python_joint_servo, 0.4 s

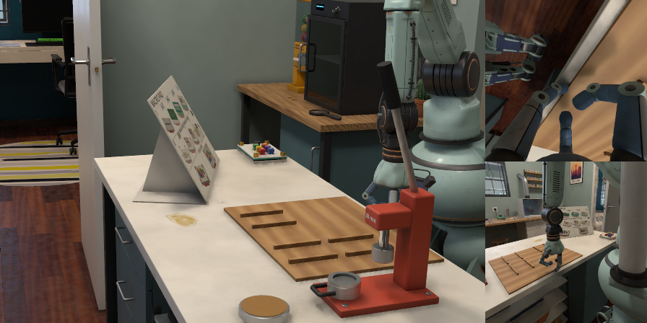R joints -35 31 139 -42 6 75, 233 182 17, -1 -1 -100, 100 3 -1, 12, tips 0 -4 148, 16 9 108, -17 9 108. Torso joints 285. Base. Camera 1094 1587 590, -32 -91 -26, -95 32 2
arm.servo_j([-0.607, 0.536, 2.429, -0.729, 0.109, 1.302])
arm.gripper.move(0.012)
arm.move_thumb(0.000, -0.004, 0.148)
arm.move_index(0.016, 0.009, 0.108)
arm.move_middle(-0.017, 0.009, 0.108)
torso.move(0.285)
base.move(0.000, 0.000, 0.000)

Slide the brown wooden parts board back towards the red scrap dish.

arm.servo_j([-0.548, 0.560, 2.326, -0.411, 0.168, 0.923])
arm.gripper.move(0.011)
arm.move_thumb(0.000, 0.002, 0.146)
arm.move_middle(-0.016, 0.009, 0.108)
